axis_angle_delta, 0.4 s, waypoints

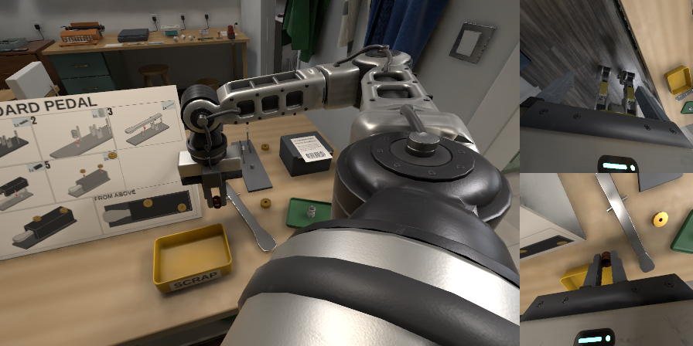R 335 -341 76, 1 -1 -100, -76 -65 0, 17. L 367 168 315, 0 0 -100, 0 -100 0, 110. Base. Head -61 40. Camera 81 -74 450, 37 -67 -64, -87 -49 0

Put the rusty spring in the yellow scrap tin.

right position: -1.8 10.7 -0.1; rotation: 0.03 0.02 -1.00 10.5; gripper: 0.9
left position: 0.0 0.0 0.0
base: 0.0 0.0 0.0
